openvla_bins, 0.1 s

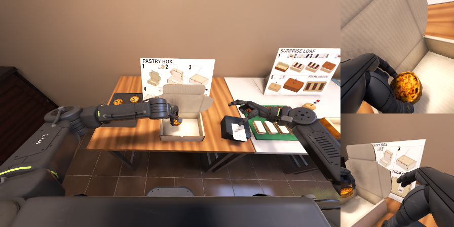R 300 2 522, -78 41 47, -25 -90 36, 81, tips 13 -11 103, 20 89 104, 5 90 105, -8 34 56, -18 33 50. L 25 29 590, 13 64 75, -35 74 -57, 33, tips 13 -6 104, 13 -67 105, 5 -38 53, -8 -35 47, -18 -35 43. Base. Head 0 53. Camera 586, 0 -61 -80

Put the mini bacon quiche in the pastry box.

128 128 128 128 128 128 255 128 128 128 128 128 128 128 128 128 128 128 128 128 128 128 141 127 128 128 128 129 58 128 128 128 128 128 128 128 128 128 128 128 128 128 128 128 128 128 128 128 128
